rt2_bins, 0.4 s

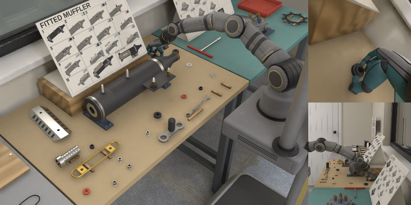R 700 -16 817, 0 0 -100, 99 17 0, 17, tips 13 18 90, 14 58 91, 5 37 60. Base. Camera -305 1087 1828, 51 -56 -66, -74 -67 0

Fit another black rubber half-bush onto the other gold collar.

0 128 128 128 128 128 128 216 128 127 129 128 128 129 128 128 125 128 128 128
